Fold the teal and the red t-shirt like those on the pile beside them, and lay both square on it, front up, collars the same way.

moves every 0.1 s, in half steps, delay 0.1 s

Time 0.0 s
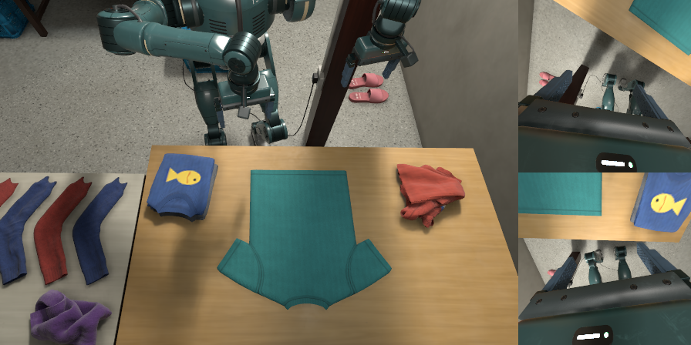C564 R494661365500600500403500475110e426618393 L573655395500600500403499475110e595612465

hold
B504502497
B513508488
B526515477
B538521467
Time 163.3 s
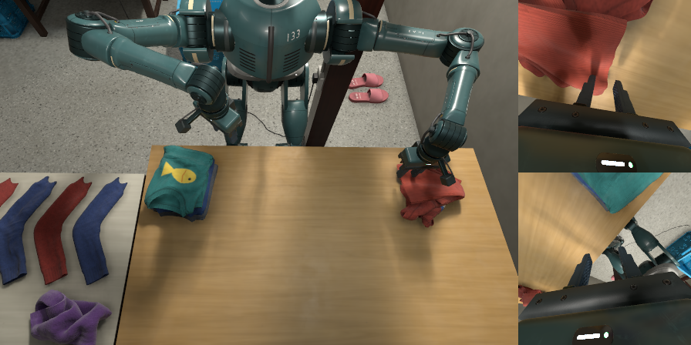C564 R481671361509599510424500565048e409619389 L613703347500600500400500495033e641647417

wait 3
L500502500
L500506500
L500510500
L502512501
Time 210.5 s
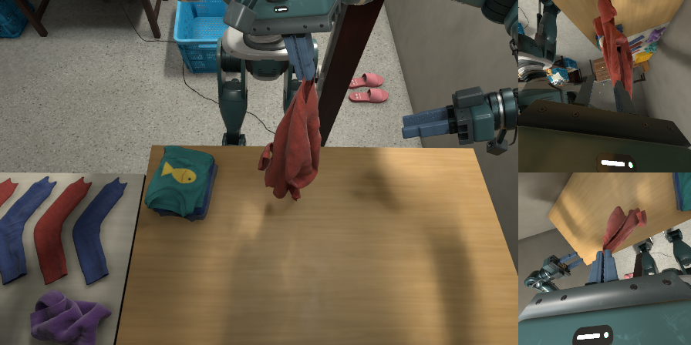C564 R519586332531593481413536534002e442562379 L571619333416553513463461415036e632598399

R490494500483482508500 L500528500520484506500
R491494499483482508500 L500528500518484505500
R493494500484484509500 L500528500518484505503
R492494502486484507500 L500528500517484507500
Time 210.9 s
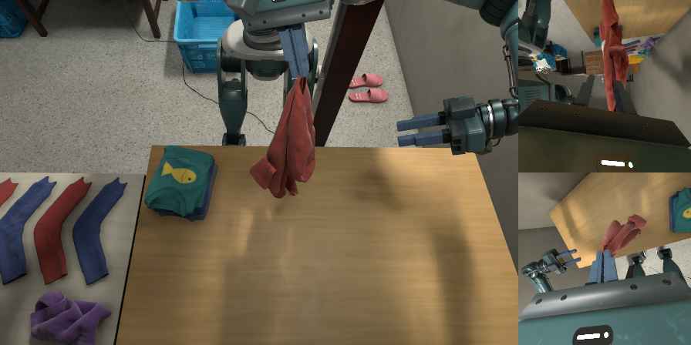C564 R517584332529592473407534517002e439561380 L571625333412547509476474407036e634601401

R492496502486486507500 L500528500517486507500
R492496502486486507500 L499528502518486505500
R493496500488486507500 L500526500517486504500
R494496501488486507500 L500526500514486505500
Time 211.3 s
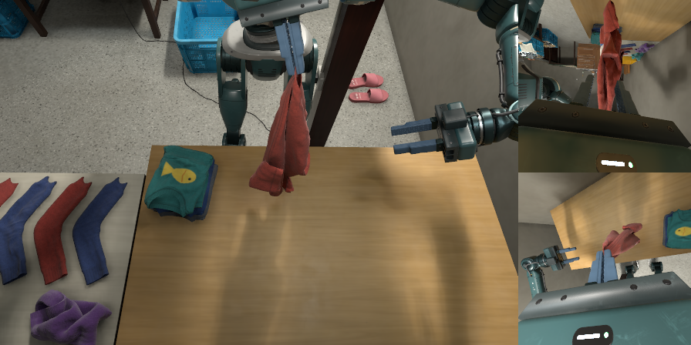C564 R515584333527590466405530503002e437560381 L571631333409542506488486402039e635604403

R494496501488488507500 L500526500514488505500
R494496501488488507500 L499524502514490505500
R494498501489490505500 L500522500512490503500
L500514500508494503500
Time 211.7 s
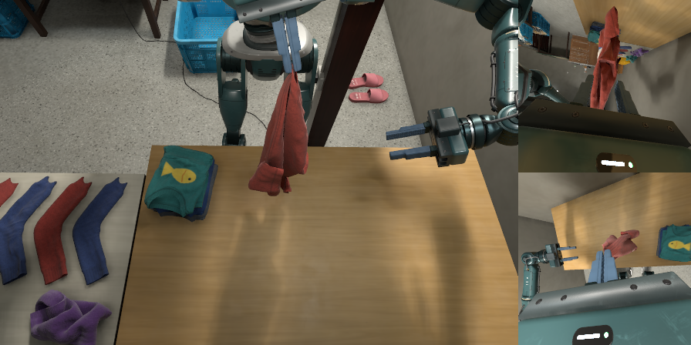C564 R514583333526588461403525492002e435560382 L571637333408538502497497400039e636606405

hold
R500500500
hold
hold
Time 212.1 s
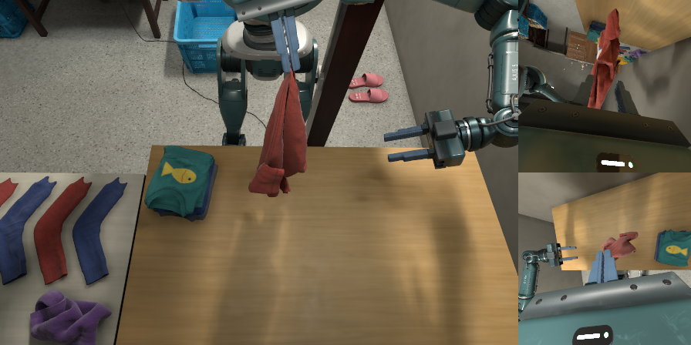C564 R513583333526588459403523489002e434560382 L571639333407537500500500400039e637607406

hold
hold
hold
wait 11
L488498499499498502503
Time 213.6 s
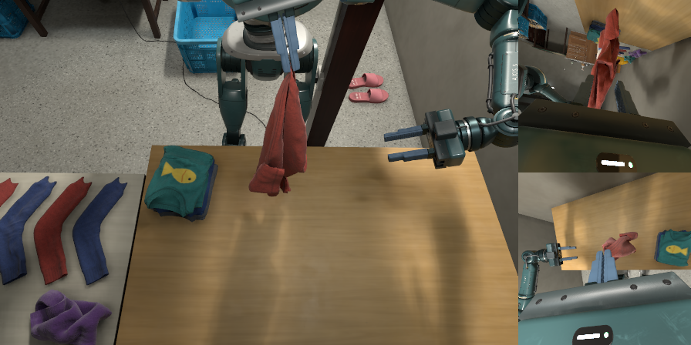C564 R513583333526588459403523489002e434560382 L571639333407537500500500400039e636607406

L474494499499498502507
L464490500501500503500
L458490501501500503504e497492491
L456490501501500503500
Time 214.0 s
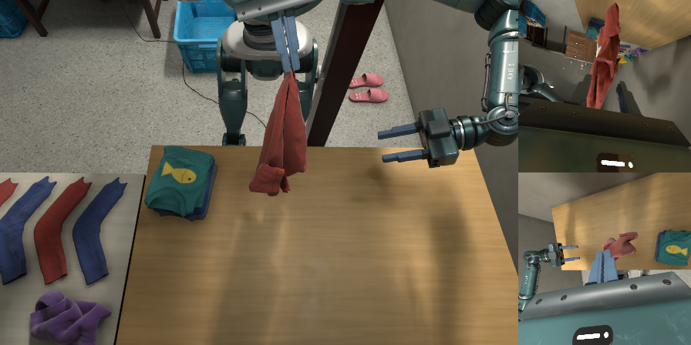C564 R513583333526588459403523489002e434560382 L566638333407536500500500400046e636607405

L454488500499500504504
L454488500
L454490500499500504503
L456490501
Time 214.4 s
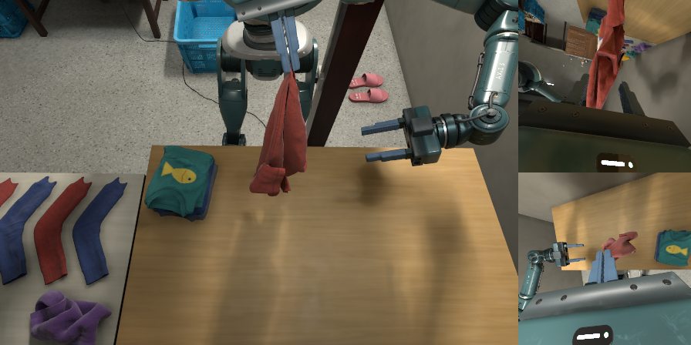C564 R513583333526588459403523489002e434560382 L556635333406534500500500400054e635606403

L458490501501500503500
L464490500501500503500
L468492500
L483496500499500502500
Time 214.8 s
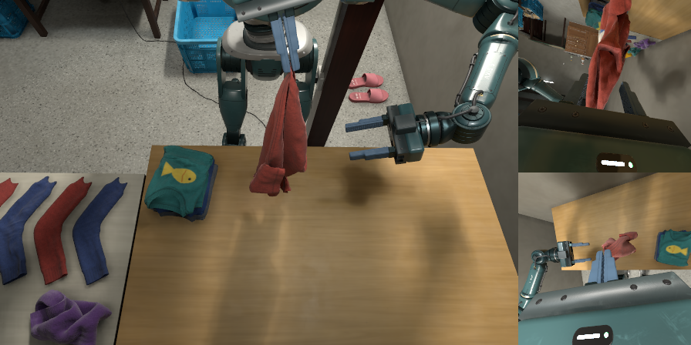C564 R513583333526588459403523489002e434560382 L547633333405532500500500400057e633606400

L496498499499500502503
hold
hold
hold
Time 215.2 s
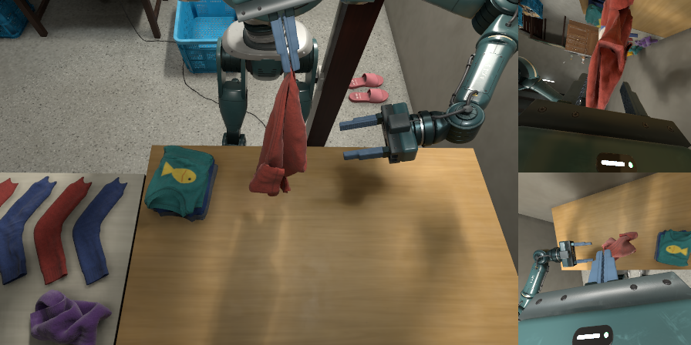C564 R513583333526588459403523489002e434560382 L545633333405531500500500400060e633607399

hold
L500510486500502500497
L499520470501504503494e480504469
R500500500500498500500 L497528462501506506500
L496530459501506506497
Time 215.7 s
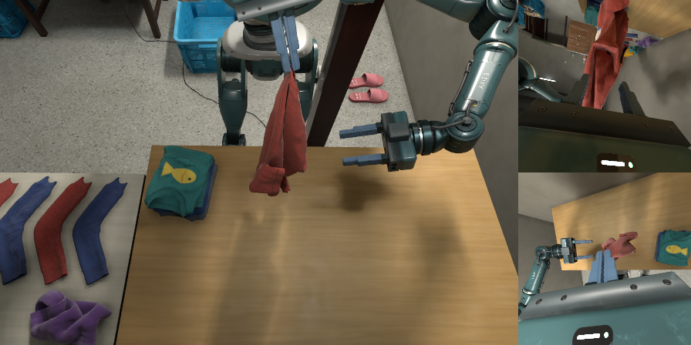C564 R513583333526588459403523489002e434560382 L545635329404529502498500400054e630607396

R500498500 L496532456501508506500
L493532457501508506496
L490534462500508507500
L490534469500510507496
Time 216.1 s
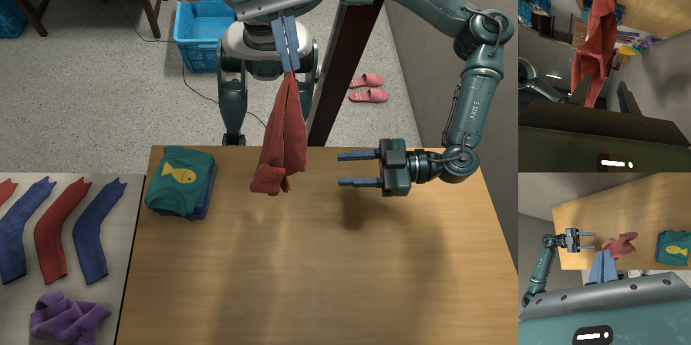C564 R513583333526588459403523488002e434560382 L544642320403525508492501400047e622612386

L488532475500510507500
L485530483500510507497
L475530490502510508500
L466528494502512508496
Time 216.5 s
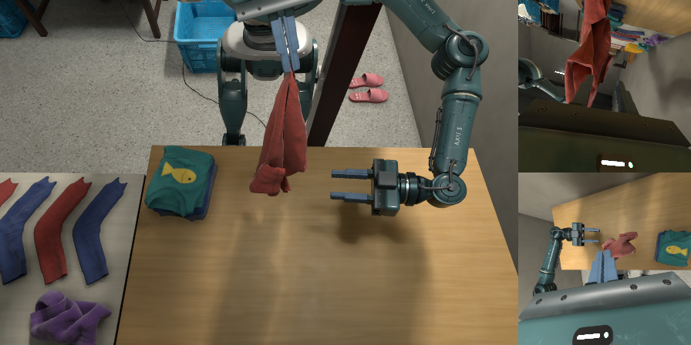C564 R513583333526588459403523488002e434560382 L541649315403519516484500401040e611619378

L456524494503512507500
L450522495503512507500
L449520497502510508500
L450518500502510508496
